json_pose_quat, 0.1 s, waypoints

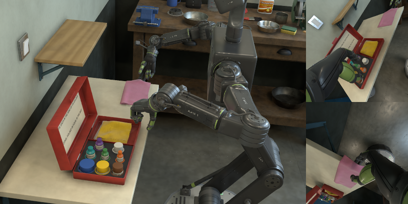R 439 -370 858, 24 95 -18, 2 -19 -98, 42, tips 15 18 124, 24 75 125, 6 76 125, -10 40 66, -21 39 59. L 338 337 1054, 8 -5 -100, -78 62 -9, 40, tips 15 -19 124, 23 -74 125, 6 -75 125, -10 -40 66, -21 -39 60. Base. Camera 210 1626 1965, 6 -84 -53, -99 -10 5
{"right": {"position": [0.439, -0.370, 0.858], "rotation": [0.632, -0.765, 0.070, -0.101], "gripper": 0.042, "thumb": [0.015, 0.018, 0.124], "index": [0.024, 0.075, 0.125], "middle": [0.006, 0.076, 0.125], "ring": [-0.010, 0.040, 0.066], "little": [-0.021, 0.039, 0.059]}, "left": {"position": [0.338, 0.337, 1.054], "rotation": [0.023, -0.432, 0.901, -0.041], "gripper": 0.040, "thumb": [0.015, -0.019, 0.124], "index": [0.023, -0.074, 0.125], "middle": [0.006, -0.075, 0.125], "ring": [-0.010, -0.040, 0.066], "little": [-0.021, -0.039, 0.060]}, "base": [0.000, 0.000, 0.000]}

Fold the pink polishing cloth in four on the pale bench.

{"right": {"position": [0.439, -0.370, 0.857], "rotation": [0.624, -0.771, 0.070, -0.101], "gripper": 0.044, "thumb": [0.015, 0.017, 0.124], "index": [0.023, 0.075, 0.125], "middle": [0.006, 0.077, 0.125], "little": [-0.020, 0.039, 0.059]}, "left": {"position": [0.338, 0.338, 1.055], "thumb": [0.015, -0.019, 0.125], "index": [0.023, -0.073, 0.125], "little": [-0.021, -0.040, 0.059]}}
